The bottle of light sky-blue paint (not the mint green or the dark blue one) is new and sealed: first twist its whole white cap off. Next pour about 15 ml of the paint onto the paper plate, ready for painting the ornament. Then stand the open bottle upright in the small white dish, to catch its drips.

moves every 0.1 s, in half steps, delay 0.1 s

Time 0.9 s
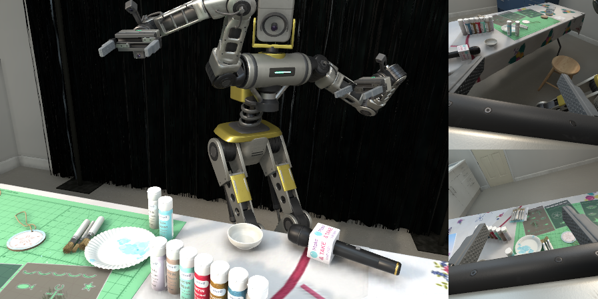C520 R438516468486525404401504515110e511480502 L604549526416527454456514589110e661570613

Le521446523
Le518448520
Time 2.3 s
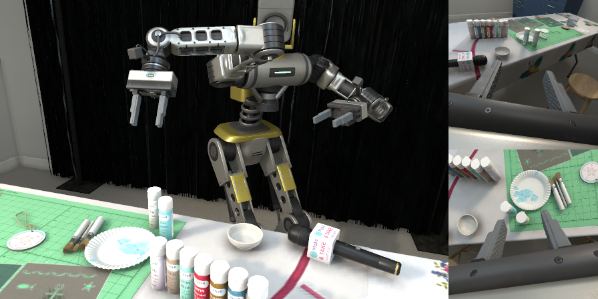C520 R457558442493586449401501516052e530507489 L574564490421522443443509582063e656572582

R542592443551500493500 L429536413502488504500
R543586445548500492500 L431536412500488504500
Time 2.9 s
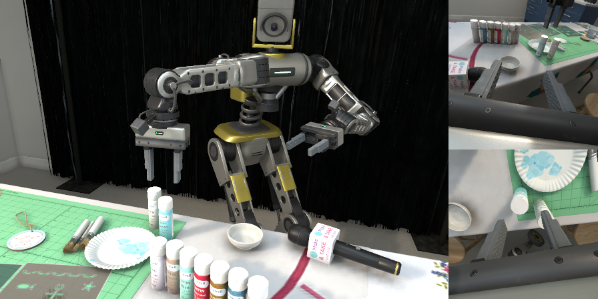C520 R469584425499600499401499516052e518527479 L548577459428519434433504574063e629578554

R503504496 L431538414502488504500
L433536418500490504500
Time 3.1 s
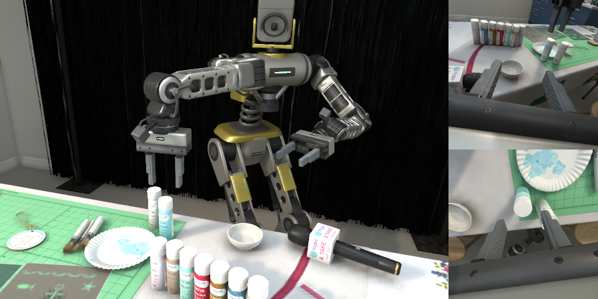C520 R469585425500600501401500516052e517528479 L543580452429519432431503572063e624578551

L441534423500490504500
L455526442502490504500
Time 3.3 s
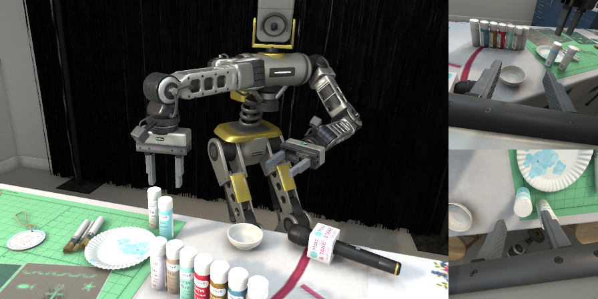C520 R469585425500600500401500516052e517528479 L535584444431518430429502570063e613577546

L470518461
L489510479
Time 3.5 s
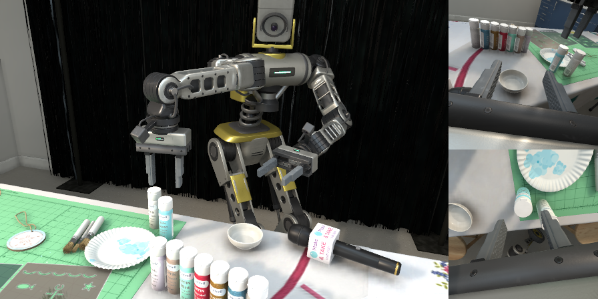C520 R469585425500600500401500516052e517528479 L530586438433517428426501568063e599575542

L496506493
hold
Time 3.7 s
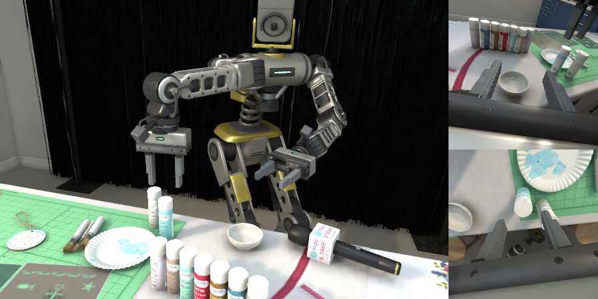C520 R469585425500600500401500516052e517528479 L530587437434517427426501568063e598574542

hold
R500508496
R499516494
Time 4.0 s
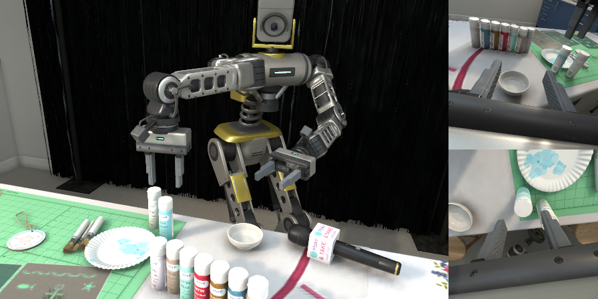C520 R469585425500600500401500516052e517528479 L530587437434517427426500568063e598575542

R497528495
R497538495
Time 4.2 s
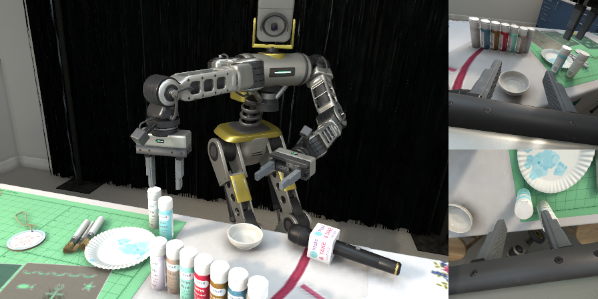C520 R469587424500600500401500516052e517529478 L530587437434517427426500567063e598575542

R497544495
R499542498
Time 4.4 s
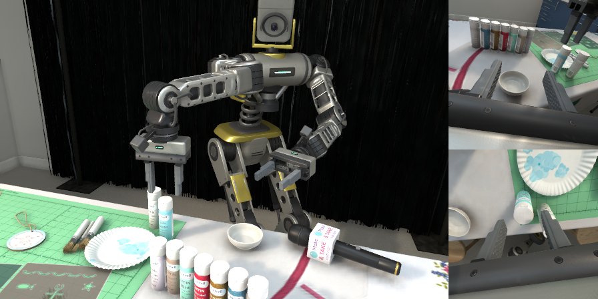C520 R469591424500600500401500516052e516531478 L530587437434517427426500567063e598575541

R500530500
R502518499
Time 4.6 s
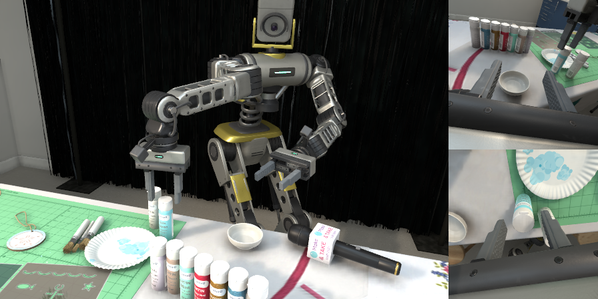C520 R469596423500600500401500516052e516534478 L530587437434518427426500567063e598575541

R502510499
R500504500500500500492
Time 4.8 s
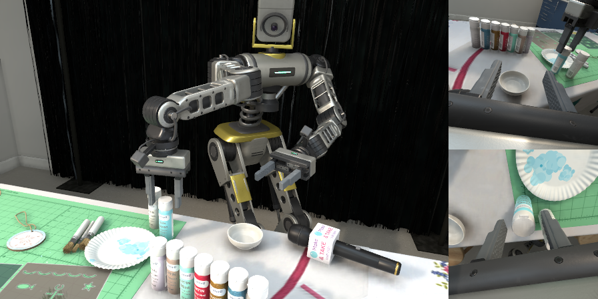C520 R469598423500600500401500516052e515535478 L530587437434517427426500567063e598574541

hold
R500500500500500500492
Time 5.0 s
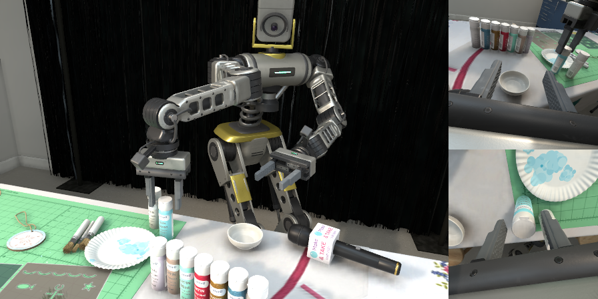C520 R469598423500600500401500516044e515535478 L530587437434517427426500567063e598575541

hold
R500500500500500500492
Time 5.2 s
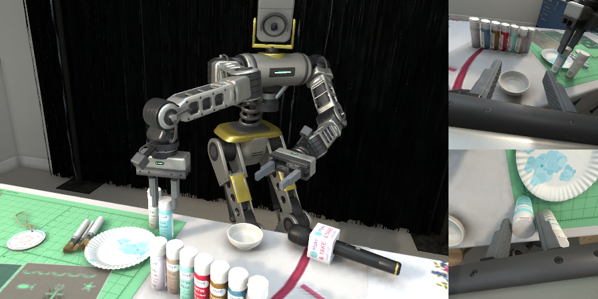C520 R469598423500600500401500516036e515535478 L530587437434517427426500567063e598575541

hold
R500500500500500500492
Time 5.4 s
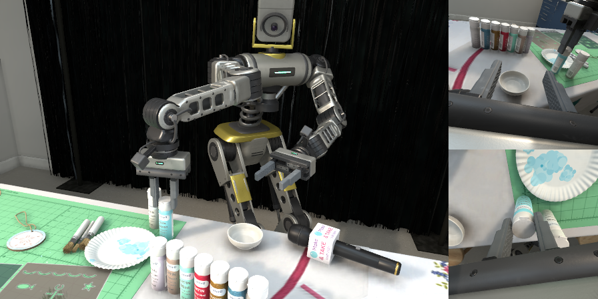C520 R469598423500600500401500516032e515535478 L530587437434517427426500567063e598575541

hold
R500498500
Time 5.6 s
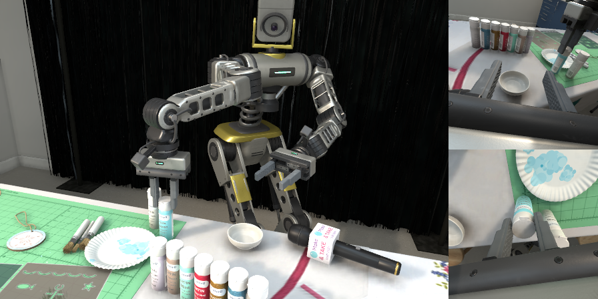C520 R469598423500600500401500516032e515535478 L530587437434517427426500567063e598575541

R500486500
R500470500
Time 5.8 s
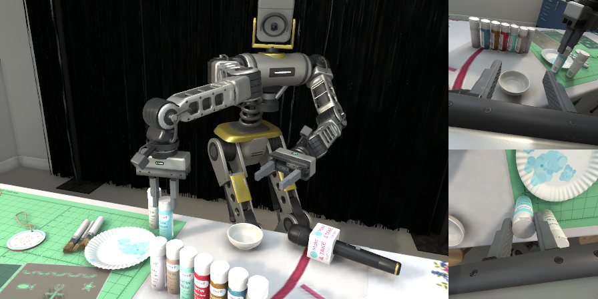C520 R469598423500600500401500516032e515535478 L530587437434517427426500567063e598575541

R500446500
R503428501
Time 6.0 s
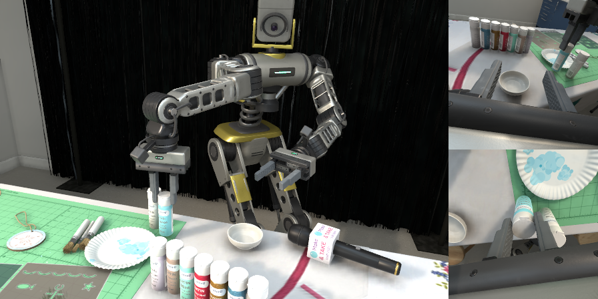C520 R469592423500600500401500516032e516531478 L530587437434517427426500567063e598575541

R513426502500508500500
R529434503500518500500
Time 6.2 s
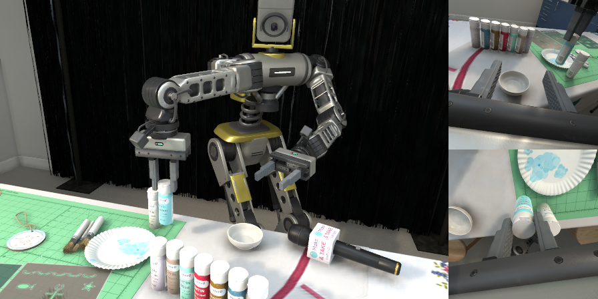C520 R470583424500600500402500519032e517527479 L530587437434517427426500567063e598575541

R550452505500532500500
R570468508500544500500
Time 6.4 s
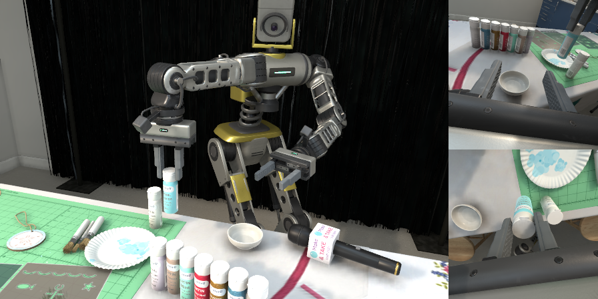C520 R473579424500600500403500526032e518525479 L530587437434517427426500567063e598575541

R583480510501550502500
R587482510501552502500
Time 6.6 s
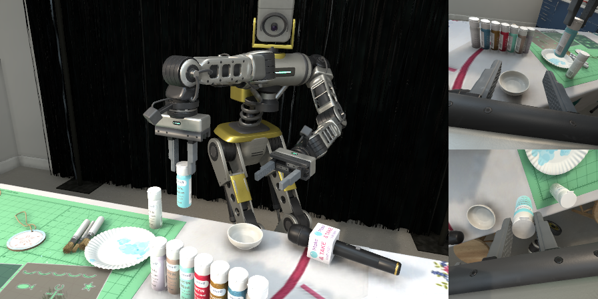C520 R482576425500600499410500543032e524524481 L530587437434517427426500567063e598575542

R587484510502554499500
R587484510501554497500
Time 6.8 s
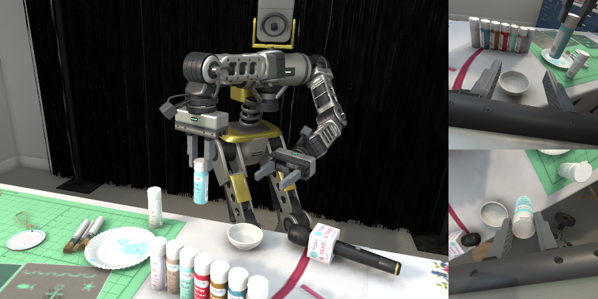C520 R492574426499600500420500560032e531524485 L530587437434517427426500567063e598575541

R587484510500554500500
R589482509500554500500
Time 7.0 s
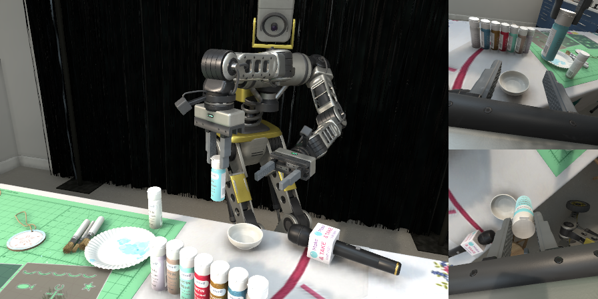C520 R504572427500600500438500579032e540523490 L530587437434517427426500567063e598575542

R587482510500552500500
R583484515500548500500
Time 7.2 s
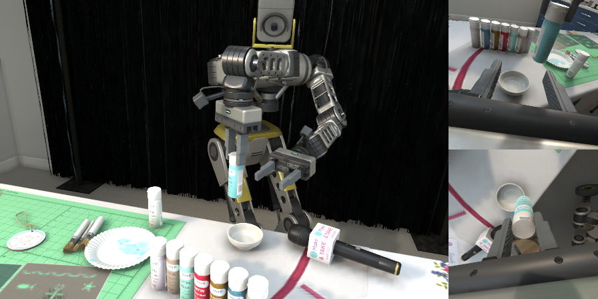C520 R511570428500600500451500587032e542523491 L530587437434517427426500567063e598575541

R574488524500538500500
R564492531500526500500
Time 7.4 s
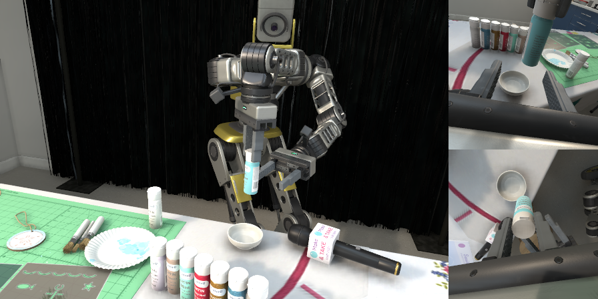C520 R522568431499600500469500595032e549523497 L530587437434517427426500567063e598575541

R546496530502514499500
R526498527e523540517
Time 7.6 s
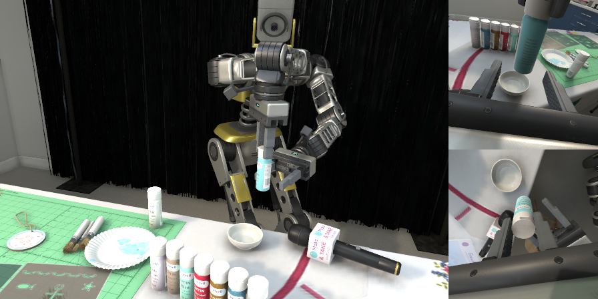C520 R527568434500600500474500597032e551523500 L530587437434517427426500567063e598575541

R519500524e516588505
R524502524e505600502
